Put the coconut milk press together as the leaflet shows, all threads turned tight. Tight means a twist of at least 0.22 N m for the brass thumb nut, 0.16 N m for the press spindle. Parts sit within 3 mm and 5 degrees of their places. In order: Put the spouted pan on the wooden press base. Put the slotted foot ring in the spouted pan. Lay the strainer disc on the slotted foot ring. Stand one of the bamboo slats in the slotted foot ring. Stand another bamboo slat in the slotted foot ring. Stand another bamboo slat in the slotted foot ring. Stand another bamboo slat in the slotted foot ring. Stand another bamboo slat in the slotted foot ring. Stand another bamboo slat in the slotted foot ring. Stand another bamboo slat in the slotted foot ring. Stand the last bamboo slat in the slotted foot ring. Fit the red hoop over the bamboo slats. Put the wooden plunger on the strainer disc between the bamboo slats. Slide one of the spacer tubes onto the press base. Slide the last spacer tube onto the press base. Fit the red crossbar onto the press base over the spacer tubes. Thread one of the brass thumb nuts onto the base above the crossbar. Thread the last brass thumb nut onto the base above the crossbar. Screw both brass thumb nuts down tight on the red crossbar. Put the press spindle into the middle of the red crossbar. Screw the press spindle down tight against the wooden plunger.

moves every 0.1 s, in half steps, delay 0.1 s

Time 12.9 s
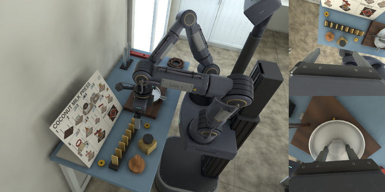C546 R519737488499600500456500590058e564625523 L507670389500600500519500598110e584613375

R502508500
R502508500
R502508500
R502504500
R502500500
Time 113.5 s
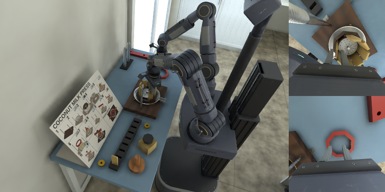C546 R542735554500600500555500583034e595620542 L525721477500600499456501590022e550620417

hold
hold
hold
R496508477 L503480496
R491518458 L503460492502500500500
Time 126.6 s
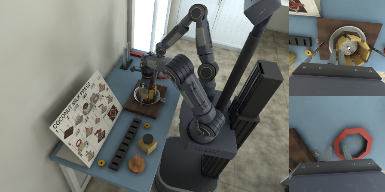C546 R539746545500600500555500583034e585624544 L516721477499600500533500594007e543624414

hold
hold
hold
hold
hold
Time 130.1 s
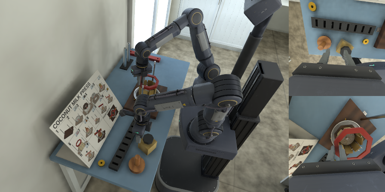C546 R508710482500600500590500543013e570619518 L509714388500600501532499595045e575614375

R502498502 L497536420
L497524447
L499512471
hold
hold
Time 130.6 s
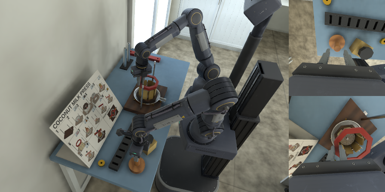C546 R508710482500600500590500543013e570620518 L507721372500600501532499595045e570616373

hold
hold
hold
R504498503 L503498505
hold
L501498504
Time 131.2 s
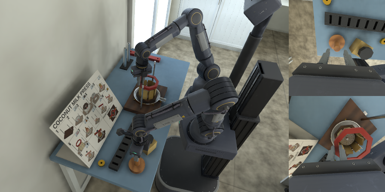C546 R508710482500600500590500544013e570620518 L507721372500600501532499595045e571616373

hold
hold
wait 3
R502502502
R502506500
R502510500
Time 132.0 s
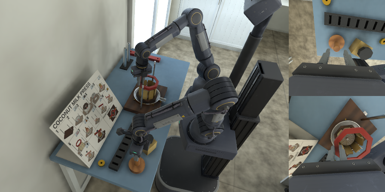C546 R508710483500600500590500544013e570620518 L507721373500600501532499595045e571616373

R502510500
R504510501
R504510499
R502510498
R502508500
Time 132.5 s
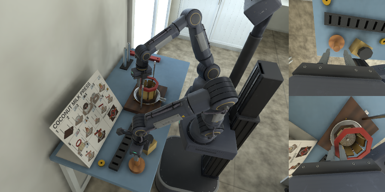C546 R508713482500600500590500544013e569620517 L507721373500600501532499595045e571616373

R502508502
R502510502
R502510500
R502510500
R502508500
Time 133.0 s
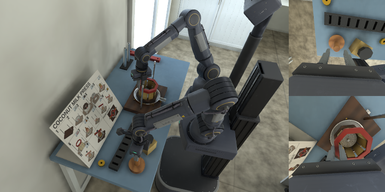C546 R508716482500600500590500543013e568621517 L507721373500600501532499595045e571616373

hold
hold
hold
L502498500
L502502500
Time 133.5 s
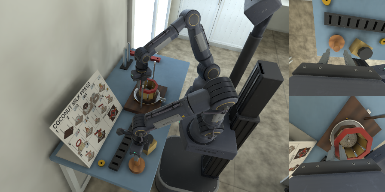C546 R508717482500600500590500543013e567621517 L507721372500600501532499595045e570616373

L500516500498498500500
L500528500
L500534500
L502534500
L502530500500500502500
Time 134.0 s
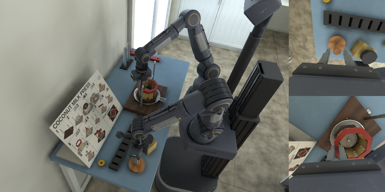C546 R508717482500600500590500543013e567621517 L507728372501600500531500595045e566617373

L502524500
L502514502
L502502502
hold
R504504503500500500517 L502498500500500500460
L502498500500500500460
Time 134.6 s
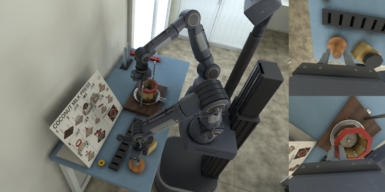C546 R508717482500600500590500543013e567621517 L507732372500600500531500595045e563618373

L502498502500500500460
hold
hold
L502498500500500500465
hold
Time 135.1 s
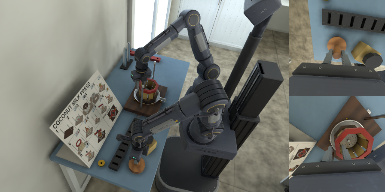C546 R508717482500600500590500543030e567621517 L507732372500600500531500595026e563619373

hold
hold
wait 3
R502482502 L502474502
R499466508500498500500 L505448507
R494468525500494500500 L513420518
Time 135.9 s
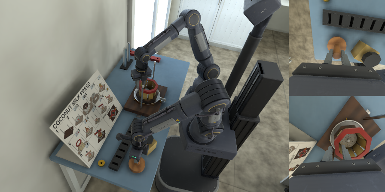C546 R508714483500600500590500544030e569620517 L507727373500600500531500595025e567617373

R486480550498488500500 L521404532
R477486579498480500500 L525402545
R467486604500474500500 L530410554
R464486618500470500500 L535438560
R462486621500468500500 L539466571
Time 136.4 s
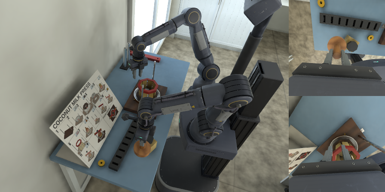C546 R501710502501600500581500558030e570621524 L513705383500600500531500595025e582613374

R462484619500468502500 L542482590
R462484617502468502500e487526542 L544484605
R462484621502468500500 L544484617500502500500
R462486619500468500500 L537484622
R460486621500468500500 L530484625
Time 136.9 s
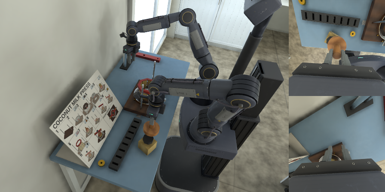C546 R491706535500600499561500580030e567628535 L524701410500600499532501595025e588613374

R462486619502468500507 L524484626
R463488613502470502500 L514484626
R466488606500472502512 L507484627
R474492581500478500500 L499484626e410508552
R483496554502486500500 L494484623
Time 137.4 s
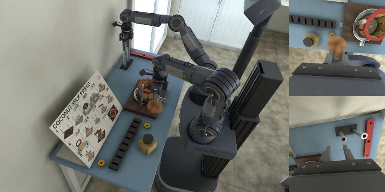C546 R481703566500600499537501593042e557642544 L528696444500600499532501595025e572613381

R490496527502492500500 L486484623
L480484622502502500500
L474484617
L472486607
R502498498 L474490581
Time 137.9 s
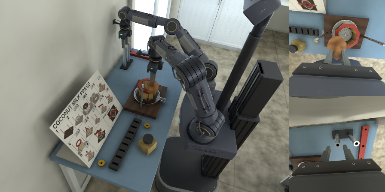C546 R479703571501600499532500595042e553648545 L523692480500600499532501595025e549619407

L480496558
L489510529
L494522509
L500516500
L503504496
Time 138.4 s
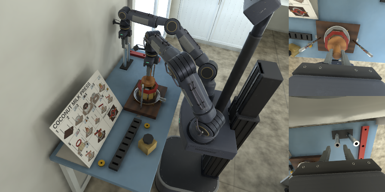C546 R479703571501600500532500595042e553648545 L519695488500600499532501595025e545623415

hold
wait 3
R503498496 L501498496
R503496494 L501498494
R503496494
hold
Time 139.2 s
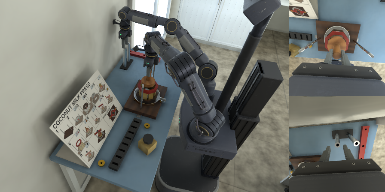C546 R479703571501600499532500595042e553648545 L519695488500600500533500595025e545623415

hold
hold
L503498496
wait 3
L502512498
L504524501
L502530500500502500500
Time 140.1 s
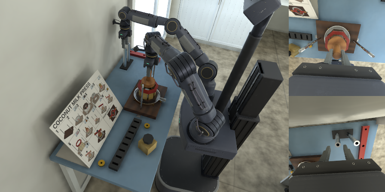C546 R479703570501600500532500595042e553648545 L520696488500600500533500595025e545623415

L502530498
L503536496
L501544496
L500546498
L502538498
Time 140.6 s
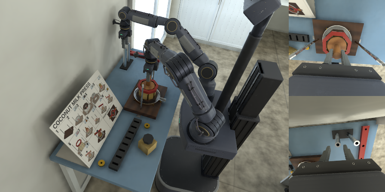C546 R479703570501600499532500595042e553648545 L520706488500600500533500594025e543624417

L502522498
hold
hold
L503498496
L502502498
L502506498
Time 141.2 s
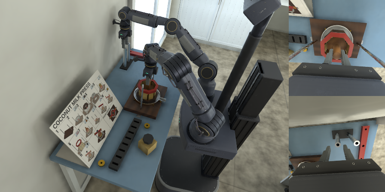C546 R479703571501600500532500595042e553647545 L520712488500600500533500594025e542626418

L502510498
L503510496
L501510496500500498500
L501510496
L502510498
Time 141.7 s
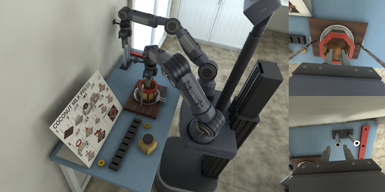C546 R479703570501600500532500595042e553648545 L520715488501600500533500594025e540627419

L502508498
L502508498
L503506496
hold
hold
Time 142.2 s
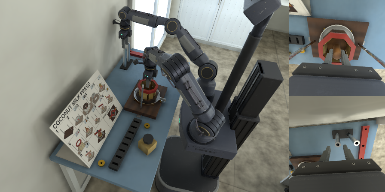C546 R479702570501600500532500595042e553647545 L520717488500600500533500594025e540627419

R500514500502500502500
R499530504
R501538504
R502538500
R502536498
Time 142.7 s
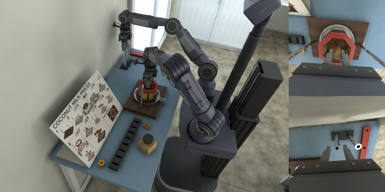C546 R479710572500600500532500595042e553648546 L520717488500600500533500594025e540627419

R502532498
R501516496
R501502496
hold
R502496498500500500460 L500502498500498500516
R502498498500500500460
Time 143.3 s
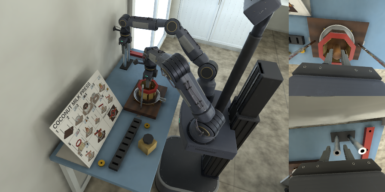C546 R479715571500600500532500595042e553649547 L520717488500600500533500594025e540627419

R500498498500500500460
hold
R500498498500500500473
R503498496 L503500496
hold
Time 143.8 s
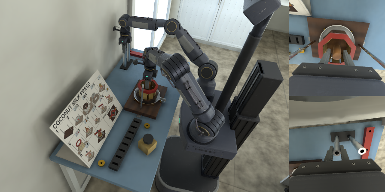C546 R479715572500600500532500595022e553649547 L520718488500600500532500595041e540627419

hold
hold
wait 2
R502474498 L500476498
R503450496 L500454498e504494488
R505434483 L505442495
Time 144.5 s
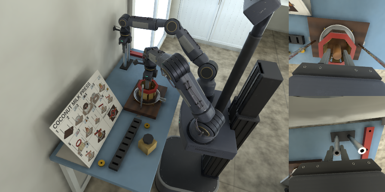C546 R479713572500600500532500595022e553649547 L520716488501600500532500595041e541626419

R510434465 L508446487500502500500
R518440438 L521464473500504500500
R525446411 L532486453500504500500
R530446389 L541504426500506500500
R532444382e539448470 L543514400500510500500
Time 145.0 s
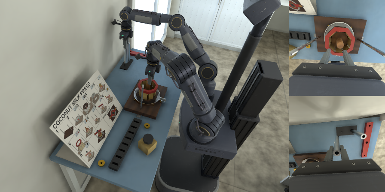C546 R482698559500600500532500595022e559638541 L524705482500600500535500594041e545622411

R532442380500500500500e535456469 L533518384500512500500
R532442380e530462466 L521518376500510500500
R532442380 L505518373500510500500
R531442384 L492518375500510500500
R532442382 L486520374498510498500
